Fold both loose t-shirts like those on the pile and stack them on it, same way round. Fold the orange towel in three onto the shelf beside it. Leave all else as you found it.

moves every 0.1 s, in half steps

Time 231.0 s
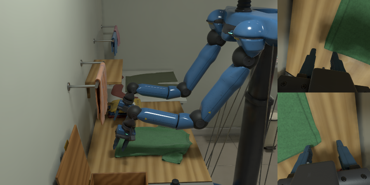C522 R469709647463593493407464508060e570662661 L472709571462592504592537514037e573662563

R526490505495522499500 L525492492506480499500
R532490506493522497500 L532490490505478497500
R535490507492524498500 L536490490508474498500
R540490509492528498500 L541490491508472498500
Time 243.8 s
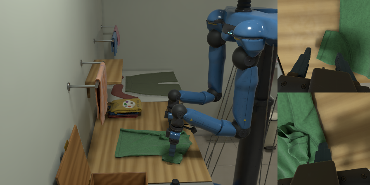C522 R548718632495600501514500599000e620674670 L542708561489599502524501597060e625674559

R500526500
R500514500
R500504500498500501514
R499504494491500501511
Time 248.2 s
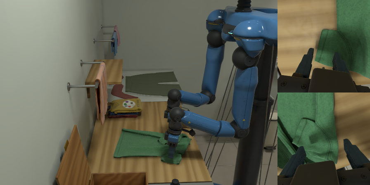C522 R546708616496600508515493599092e607673660 L541712562493600503527499596047e623674559

L499532503502508496496
L500532500501506497500
L500530500501504497496
L500524500
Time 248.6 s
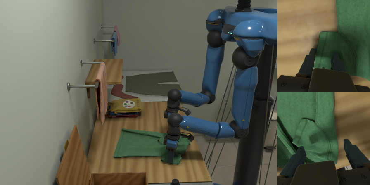C522 R546708616496600508515493599092e607673660 L541720562496600505532496595040e623674560

L498518501
L500510500
L501502502500500500494
L502502503
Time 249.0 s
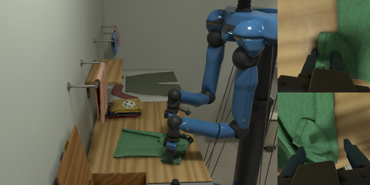C522 R546708616495600508515493599092e607673660 L541722562496600505532496595034e623674560

L502502503500500500494
L501502506502500499500
L501502506502500499494
R498506497497500499500 L504502507
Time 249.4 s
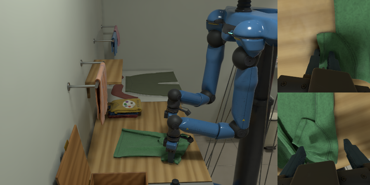C522 R546708616496600508515493599092e607673660 L541722563497600506532495595021e623674560

R496514493496500500500 L504502507503500501495
R494522490496500500500 L502502508
R492526491496500500500 L501502506503500498494
R492530491494500501500 L503502505503500498500
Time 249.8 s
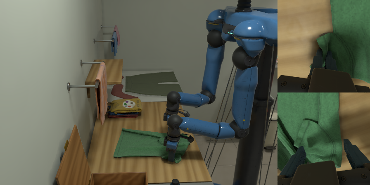C522 R545712614496600505515495599092e607673661 L542722565497600508532494595011e623674559

R495532491494498501500 L503502505503500498497
R497530495496498500500 L504502507504500500500
R499528498496500500500 L502502508504500500495
R500524500
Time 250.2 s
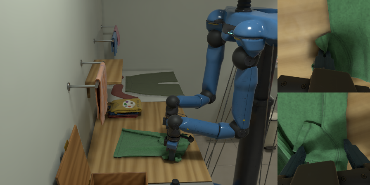C522 R544719613495600501514500599092e608673662 L542722566498599511532490594004e623674559

R500518500
R500510500 L501502502
hold
hold
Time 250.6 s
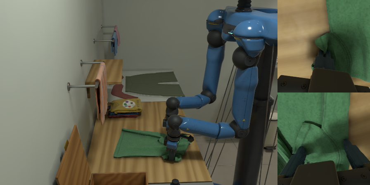C522 R544721613495600500514501599092e609673662 L542722566498599511532490594004e623674559

hold
hold
R501504506
R502504511
R502504515
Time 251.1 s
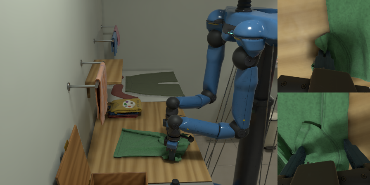C522 R544721614495600500514501599092e609674663 L542722566498599511532490594004e623674559

R503504517
R504504519
R502504520
R502504520
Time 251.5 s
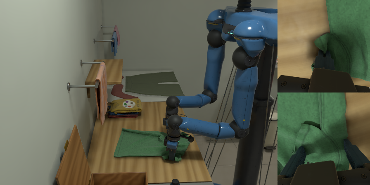C522 R545721617495600500514501599092e611674664 L542722566498599511532490594004e623674559

R504504519
R503504517
R504504514
hold
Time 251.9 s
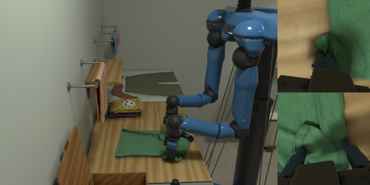C522 R545721620495600500514501599092e613674666 L542722566498599511532490594004e623674559

R500500504
R500484504
R499468503
R496460500501500502500
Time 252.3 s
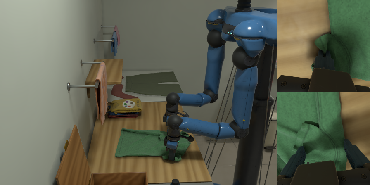C522 R545717621495600500514500599092e613674665 L542722566498599511532490594004e623674559

R494462501502500503500
R497478502
hold
hold
hold
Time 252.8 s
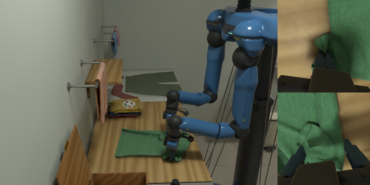C522 R544713621493600501514500599092e612674665 L542722566498599511532490594004e623674559

R469486507499500503487
R438474514500500507483
R415474521501500509500
R401480525503500510479
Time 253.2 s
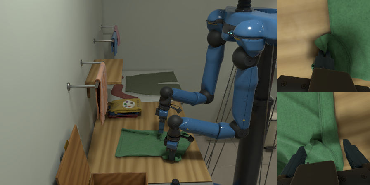C522 R530708625488599501514500599083e605673662 L542722566498599511532490594004e623674559

R399488526502500511500
R405496525503500512492
R408500525503500512500
R407500523503500512495
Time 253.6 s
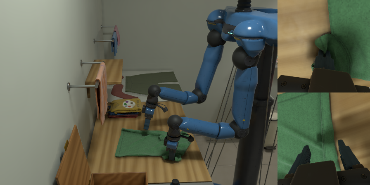C522 R509707630480598503514500599062e593671658 L542722566498599511532490594004e623674559

R408500522501500513500
R413502522501500513496
R418504523502500511500
R424504520502500511496
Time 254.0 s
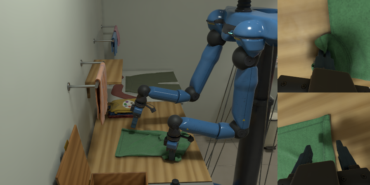C522 R489708635473596504514500599054e582667656 L542722566498599511532490594004e623674559

R431504518502500511500
R439504516501500509496
R449504512501500506500
R461504509501500506500
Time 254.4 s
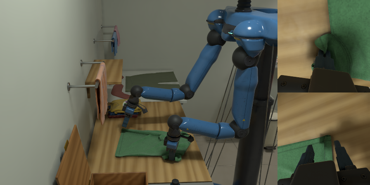C522 R478709638468595505514500599050e573663656 L542722566498599511532490594004e623674559

R478502506
hold
hold
hold
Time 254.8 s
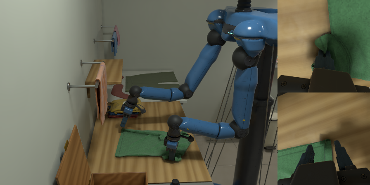C522 R475709639466594505514500599050e572662656 L542722566498599511532490594004e623674559

hold
R500506500498500497503
R498510501497500495497
R499516503496502493500
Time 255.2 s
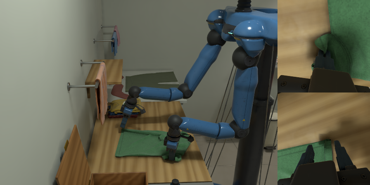C522 R475711639469595504515501599053e571662656 L542722566498599511532490594004e623674559

R499520503495502491496
R499524503494502490500
R499528503493502488500
R501528502494500490500
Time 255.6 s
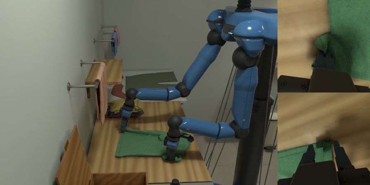C522 R475717640476597499516505599046e567660657 L542722566498599511532490594004e623674559

R500526500494500494500
R500526500
R500520500499500498503
R500510500
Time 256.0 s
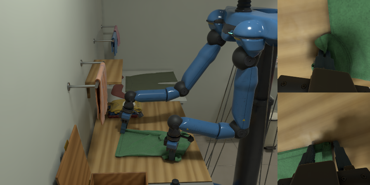C522 R475722640479598498516506598047e566659657 L542722566498599511532490594004e623674559

R500502500500500500491
R501500502
R501500506498500501482
R502500508
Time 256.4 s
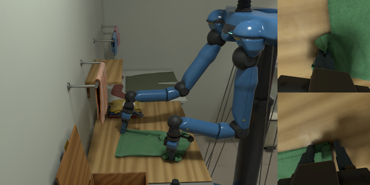C522 R475722641478598497516507598042e566659657 L542722566498599511532490594004e623674559

R501500506498500501476
R501500506
R501502506497498499492
R501500506496498500500
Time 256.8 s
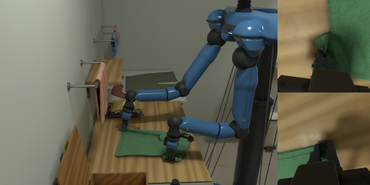C522 R475722642478597495516509598017e567659659 L542722566498599511532490594004e623674559

R501500509496500500494
R501500509
R501500506500500500496
R501500506
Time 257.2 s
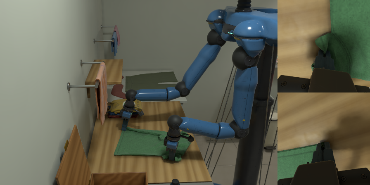C522 R476722643478597493516510598006e568660660 L542722566498599511532490594004e623674559

R501502506
hold
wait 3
R499500503
hold
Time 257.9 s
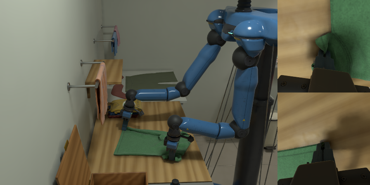C522 R476722644478597494516510598006e568660660 L542722566498599511532490594004e623674559

hold
hold
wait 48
R496500498503500501500
R492498498505498501500
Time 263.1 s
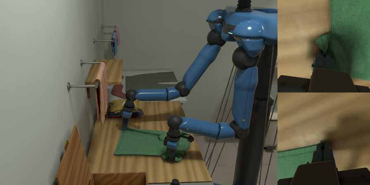C522 R476722644478597494516509598006e568660660 L542722566498599511532490594004e623674559

R488496496507498503495
R490496495507498503500
R491494493508498502500
R491494493511498503500
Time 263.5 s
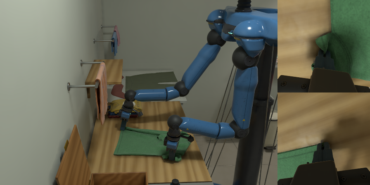C522 R473720643476597500514503599004e566659658 L542722566498599511532490594004e623674559

R491492489511498503500
R492490486513498502500
R494490487513498502500
R498490485513498502500
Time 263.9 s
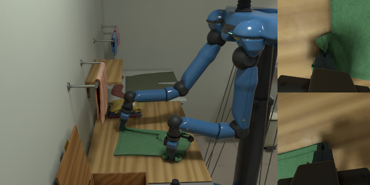C522 R472719640474596509512494599004e564657655 L542722566498599511532490594004e623674559

R498490485513498502500
R497490483514498501500
R498488485514498501500
R498488485513498499500
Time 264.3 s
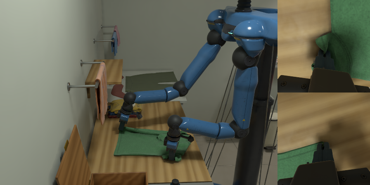C522 R471716637473595517511485598004e563656651 L542722566498599511532490594004e623674559

R498492485513498499500
R499496482513498499500
R499506482512498497500
R498512480510498497500
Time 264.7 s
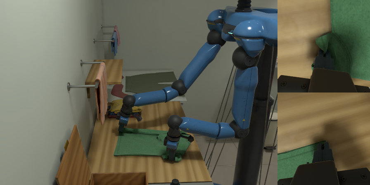C522 R471716633475593527509475596004e560652646 L542722566498599511532490594004e623674559

R500514481507498496500
R500512481505498497500
R501512483
R501510486501500497500
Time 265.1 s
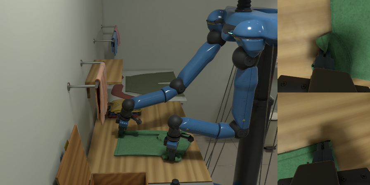C522 R471719629476593529508472596004e557649643 L542722566498599511532490594004e623674559

R500506493
R500502496
hold
R500500500
hold
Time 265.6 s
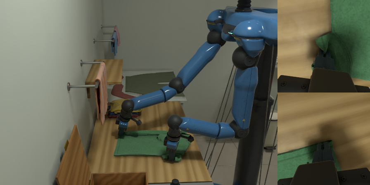C522 R471720628477593529507472596004e556647642 L542722566498599511532490594004e623674559

R499500498493498500514
R500500496482496501505
R500500493473494502513
R499500491468492501500
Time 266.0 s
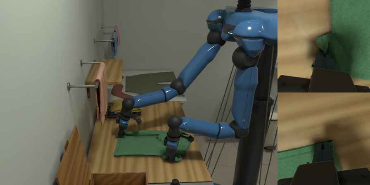C522 R471720627476595520506481598004e559651645 L542722566498599511532490594004e623674559

R499500491466490502521
R499498491469492502500
R500498493478494502500
hold
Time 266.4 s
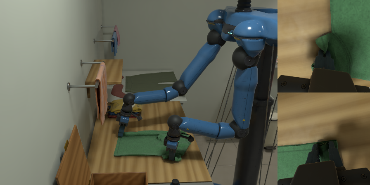C522 R471720625474596494499506600025e562655651 L542722567498599511532490594004e623674559

R500500496
R499500491
R499500487
R498500485
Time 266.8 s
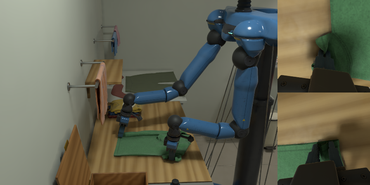C522 R471720623474596494499506600025e562655651 L542722566498599511532490594004e623674559

R500500484
R501502483
R501502486
R501500486
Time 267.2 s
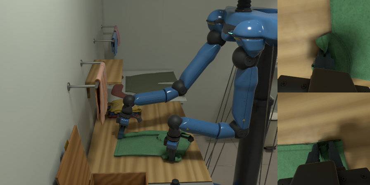C522 R471720620474596494499506600025e561654649 L542722566498599511532490594004e623674559

R500492488503500501500
R499480494507502500500
R501470497513504499500
R501466497516504500500
